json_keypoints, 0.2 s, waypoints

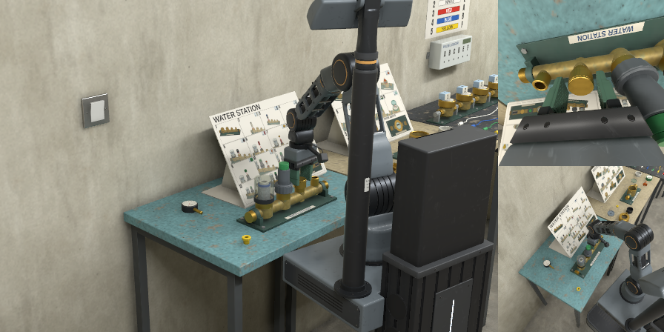R 440 -63 91, 0 0 -100, -22 98 0, 48. Camera -1162 1212 885, 78 -53 -35, -56 -83 0
{"arm": {"points": [440.2, -62.6, 211.3, 447.8, -96.0, 91.4, 432.9, -29.5, 91.3]}}

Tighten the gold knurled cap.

{"arm": {"points": [440.1, -62.6, 211.3, 460.9, -89.9, 91.3, 419.8, -35.5, 91.2]}}
